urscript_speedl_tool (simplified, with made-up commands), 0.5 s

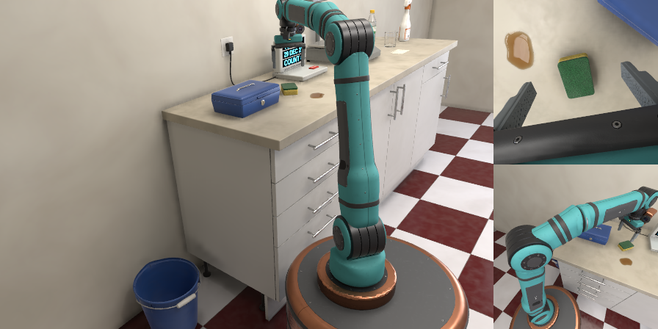R 156 372 1708, 0 100 0, -100 0 -6, 110. Camera 1421, -3 44 90, 100 6 0

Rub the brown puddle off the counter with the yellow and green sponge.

speedl(in_tool([-0.089, -0.014, 0.122, 0.00, 0.00, 0.00]), a=5)
rq_move(0)
